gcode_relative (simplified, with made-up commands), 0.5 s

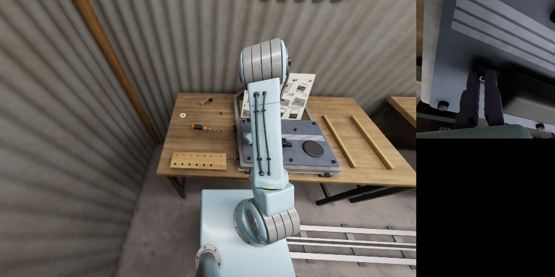R 446 -74 94, 0 0 -100, 56 -83 -1, 8. Base. Head 0 55. Camera 12 185 741, 57 0 -82, 0 -100 0

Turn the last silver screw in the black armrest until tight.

G91 G1 X-5.0 Y0.0 Z0.0 A-0.5 B-0.4 C-64.1 S0.0
